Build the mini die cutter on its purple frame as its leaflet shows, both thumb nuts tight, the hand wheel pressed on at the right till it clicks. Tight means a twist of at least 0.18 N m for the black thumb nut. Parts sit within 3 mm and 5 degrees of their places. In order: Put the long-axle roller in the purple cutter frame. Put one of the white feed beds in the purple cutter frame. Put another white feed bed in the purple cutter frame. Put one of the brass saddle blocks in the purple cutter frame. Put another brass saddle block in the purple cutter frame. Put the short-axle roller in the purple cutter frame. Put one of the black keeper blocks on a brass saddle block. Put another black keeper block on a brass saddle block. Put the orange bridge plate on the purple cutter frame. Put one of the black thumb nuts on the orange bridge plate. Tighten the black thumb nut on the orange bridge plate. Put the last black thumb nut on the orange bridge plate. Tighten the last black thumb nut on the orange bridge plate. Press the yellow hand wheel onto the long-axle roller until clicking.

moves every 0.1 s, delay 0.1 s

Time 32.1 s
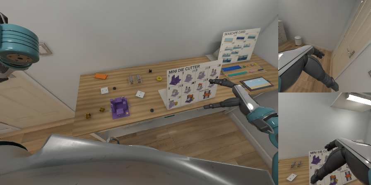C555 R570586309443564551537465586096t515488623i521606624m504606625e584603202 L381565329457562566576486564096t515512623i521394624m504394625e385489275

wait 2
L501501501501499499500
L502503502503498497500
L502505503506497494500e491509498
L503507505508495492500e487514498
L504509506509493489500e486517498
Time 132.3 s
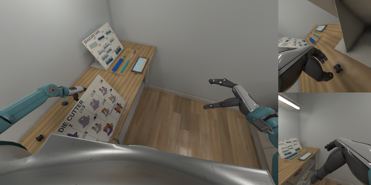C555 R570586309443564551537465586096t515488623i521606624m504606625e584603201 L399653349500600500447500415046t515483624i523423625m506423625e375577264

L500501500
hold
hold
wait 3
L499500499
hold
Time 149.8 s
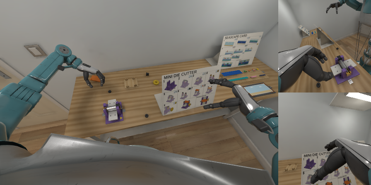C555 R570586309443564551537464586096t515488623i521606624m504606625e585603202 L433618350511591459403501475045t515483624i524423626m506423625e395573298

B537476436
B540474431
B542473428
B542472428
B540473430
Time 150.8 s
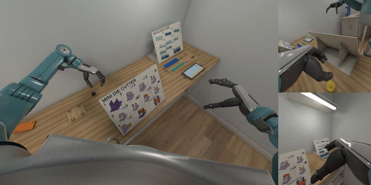C555 R570586308443564551537465586096t515488623i521606624m504606625e584603201 L432618350510591459403500476045t515483624i524423626m506423625e392573294

hold
hold
hold
L499500499
hold
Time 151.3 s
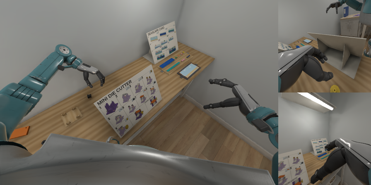C555 R570586309443564551537465586096t515488623i521606624m504606625e585603202 L433618350511591459403501475045t515483624i524423626m506423625e395573298

hold
hold
hold
R500502500 L500502500
R501508500e507503497 L500508500e503512500
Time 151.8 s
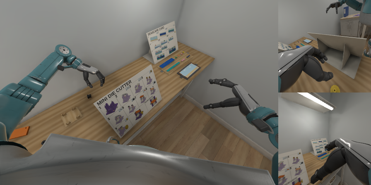C555 R570586309443564551537465586096t515488623i521606624m504606625e584603202 L432618350511591459403500475045t515483624i524423626m506423625e394573297

R501516501e518504493 L500516500e505524500
R500523501e529499489 L501523500e505529500
R500527501e524501489 L501526501e505528500
R501527501499500500500e511511495 L500525500e503527500
R500524501e503518500 L500521500e502525500
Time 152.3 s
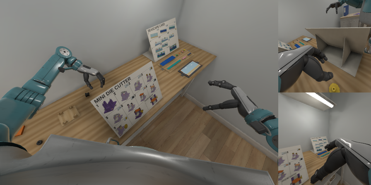C555 R570588308443565551537465586096t515488623i521606624m504606625e593594196 L432620349511591459403500475045t515483624i524423626m506423625e396576296

R499523502e501519501 L500520500e501524500
R500523502499500501500e501519501 L500520500e501524500
R501523501e501520502 L500519500e501524500
R501522501499500500500e501521502 L500519500e500525500
R500517501e502521504 L500515500e499524500
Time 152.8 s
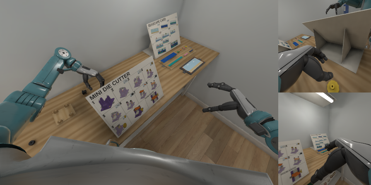C555 R570590306443565550537467587096t515488623i521606624m504606625e594593194 L432620347511591459403500475045t515483624i524423626m506423625e396578293

R500509501e502513503 Le500515500
R500502500
hold
hold
hold
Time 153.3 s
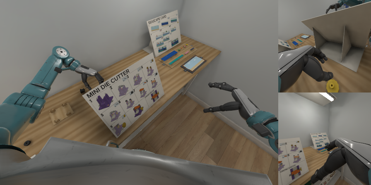C555 R570588306443565549537467587096t515488623i521606624m504606625e594594194 L432618346511591459403501475045t515483624i524423626m506423625e396580293

L489503504503499501500
L478504507506498502500
L468505511509497503500
L462507513511497504500
L459507514513497504500
